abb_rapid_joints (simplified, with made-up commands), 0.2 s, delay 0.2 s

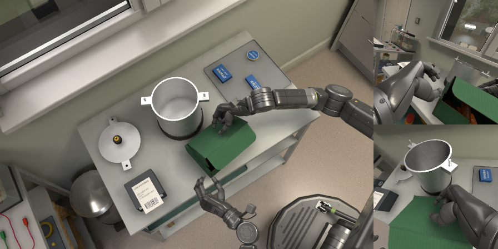R joints 71 22 -48 87 50 -77 89, 634 -22 146, 2 70 -71, 89 -34 -31, 12, tips 15 27 124, 15 66 126, 7 43 74, -10 40 66, -22 39 60. L joints 46 55 -58 125 -20 -51 141, 556 155 140, 66 -65 -38, -76 -57 -32, 24, tips 15 -27 124, 24 -66 125, 7 -66 125, -10 -41 66, -22 -40 59. Torso joints 190. Base. Camera 366 349 1294, 30 -26 -92, -81 -58 -10
T_ROB_R: MoveAbsJ [71.5,21.8,-48.2,87.4,49.6,-76.5,88.6], v10, fine, tool0;
T_ROB_R: g_MoveTo 12.2;
T_ROB_R: Set_thumb [15.3,27.5,124.4];
T_ROB_R: Set_index [15.1,66.3,125.8];
T_ROB_R: Set_middle [6.5,43.0,73.8];
T_ROB_R: Set_ring [-10.3,40.1,65.8];
T_ROB_R: Set_little [-21.7,38.7,59.9];
T_ROB_L: MoveAbsJ [46.0,55.5,-58.3,124.9,-19.9,-50.6,141.2], v10, fine, tool0;
T_ROB_L: g_MoveTo 24.1;
T_ROB_L: Set_thumb [14.5,-26.9,123.9];
T_ROB_L: Set_index [24.1,-66.0,125.0];
T_ROB_L: Set_middle [6.9,-66.1,125.0];
T_ROB_L: Set_ring [-10.2,-40.9,65.6];
T_ROB_L: Set_little [-21.6,-39.6,58.9];
Set_torso [190.3];
Set_base [0.0,0.0,0.0];

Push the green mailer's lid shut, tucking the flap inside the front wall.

T_ROB_R: MoveAbsJ [71.5,21.8,-48.3,87.5,49.5,-76.6,88.6], v20, fine, tool0;
T_ROB_R: g_MoveTo 14.1;
T_ROB_R: Set_thumb [11.2,25.4,124.5];
T_ROB_R: Set_index [14.9,66.0,125.8];
T_ROB_R: Set_middle [6.5,42.7,73.3];
T_ROB_R: Set_ring [-10.4,40.3,65.4];
T_ROB_R: Set_little [-21.5,38.6,60.0];
T_ROB_L: MoveAbsJ [60.5,59.5,-63.8,130.6,-5.4,-53.6,120.2], v300, fine, tool0;
T_ROB_L: g_MoveTo 23.7;
T_ROB_L: Set_middle [6.9,-66.2,125.0];
T_ROB_L: Set_ring [-10.3,-40.1,65.5];
T_ROB_L: Set_little [-21.6,-38.6,59.9];
Set_base [0.0,-0.1,0.0];
